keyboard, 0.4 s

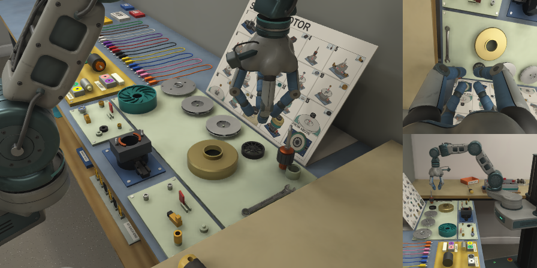R 127 383 627, -1 100 0, 6 0 100, 30, tips 0 -24 157, 24 0 157, 0 24 157, -24 0 157. Base. Camera 1349, 1 58 81, 100 -1 0

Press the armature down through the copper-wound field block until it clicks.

> d54 f12 s6 e7
